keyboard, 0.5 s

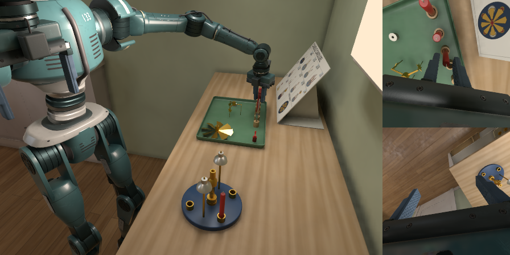R -265 194 415, 0 100 0, 56 0 83, 110. L 299 504 1050, 9 99 8, 69 -1 -72, 26. Base. Camera 598, -1 53 85, 100 1 0

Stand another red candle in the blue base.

L> x26
